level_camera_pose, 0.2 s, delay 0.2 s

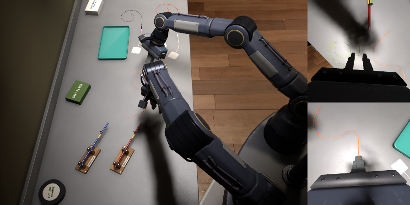R -73 984 834, -37 88 -30, -63 0 78, 0. L -28 953 590, 0 100 0, -80 0 60, 24. Camera 1011, -4 84 54, 100 5 0
R482746458463588470437500578000 L493738397500600500420500560024

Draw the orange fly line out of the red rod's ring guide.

R481747457463588470437500578030 L494739399500600500422500562024
